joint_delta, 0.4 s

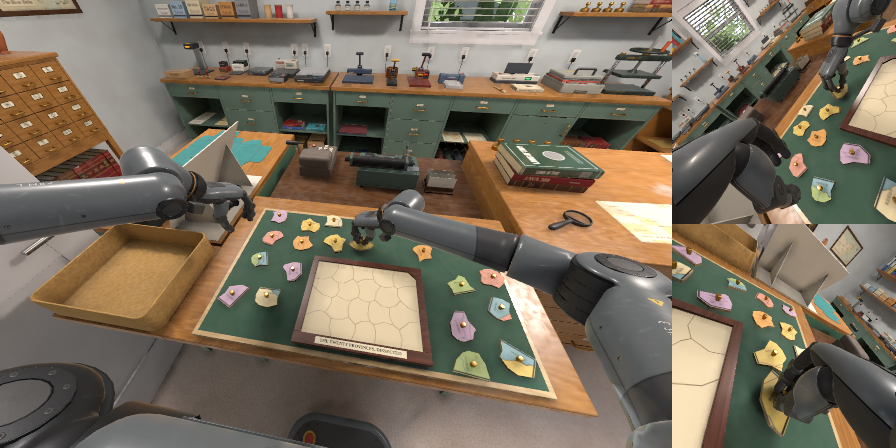R joints 64 40 -76 86 75 -39 -1, 628 3 875, 1 1 -100, 50 87 1, 2, tips 16 38 123, 24 57 124, 6 57 124, -13 40 58. L joints 49 112 -59 132 86 -34 20, 505 324 1034, 0 1 -100, -92 40 0, 37, tips 17 -20 124, 26 -74 125, 6 -73 124, -13 -40 67. Torso joints 684. Base. Camera 130 12 1441, 70 11 -71, 15 -99 0

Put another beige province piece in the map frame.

R534507508563590456382498t501511497i500495498m500494497r500501499 L519336406374321501615500t501500500i500500500m500500500r500500500 B500500500
